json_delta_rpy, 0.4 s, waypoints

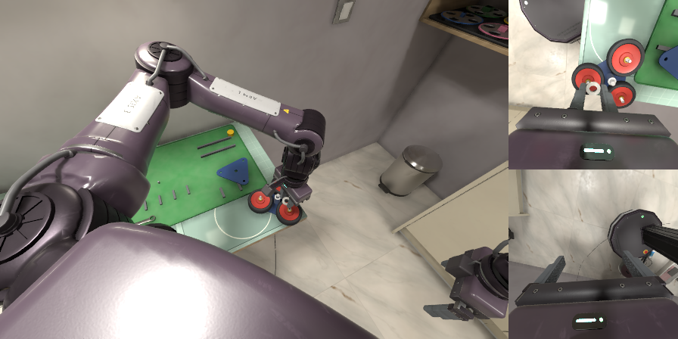R 365 -292 971, 0 1 -100, -97 25 0, 110. L 423 94 909, 0 1 -100, 50 87 0, 27. Base. Head 30 54. Camera 119 35 1477, 51 30 -81, 50 -87 0

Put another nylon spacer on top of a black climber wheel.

{"right": {"position": {"x": -0.4, "y": 0.5, "z": 0.5}, "rotation": {"roll": 0.1, "pitch": 0.0, "yaw": 0.0}}, "left": {"position": {"x": 4.2, "y": -18.5, "z": -25.2}, "rotation": {"roll": -0.2, "pitch": -0.2, "yaw": 0.0}, "grip": 0.00}, "head": {"pan": -0.1, "tilt": -0.1}}
